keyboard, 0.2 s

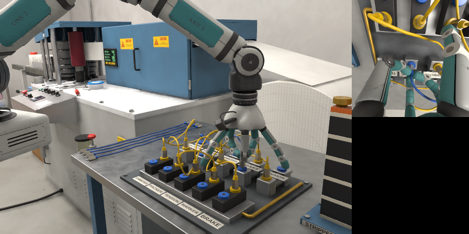R 163 309 715, 0 100 1, 16 -1 99, 8, tips 0 -10 131, 97 -32 141, 9 10 132, -8 9 132, -98 -32 140. Base. Camera 1189, -1 26 97, 100 3 0

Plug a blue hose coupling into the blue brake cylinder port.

> f1 w1 x8 thumb 0 1 -1 index 1 0 -1 little -1 -1 -2
